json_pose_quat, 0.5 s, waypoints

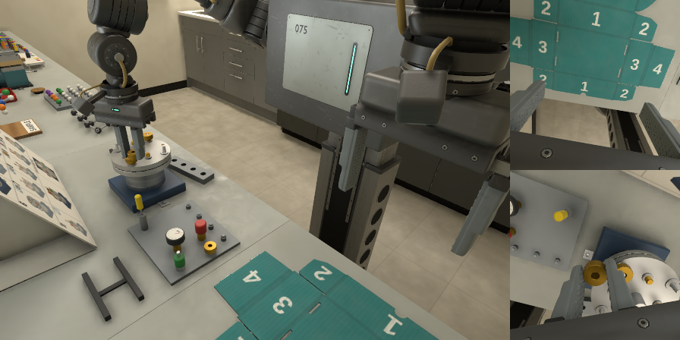R 497 -194 170, 0 1 -100, 56 -83 -1, 24. L 424 346 323, 0 0 -100, 0 -100 0, 110. Base. Camera 697 438 517, -56 -63 -53, -76 65 3
{"right": {"position": [0.497, -0.194, 0.170], "rotation": [0.003, -0.956, -0.292, 0.000], "gripper": 0.024}, "left": {"position": [0.424, 0.346, 0.323], "rotation": [0.000, 1.000, 0.000, 0.000], "gripper": 0.110}, "base": [0.000, 0.000, 0.000]}

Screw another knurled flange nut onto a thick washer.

{"right": {"position": [0.494, -0.277, 0.170], "rotation": [0.002, -0.661, -0.750, -0.002], "gripper": 0.000}}
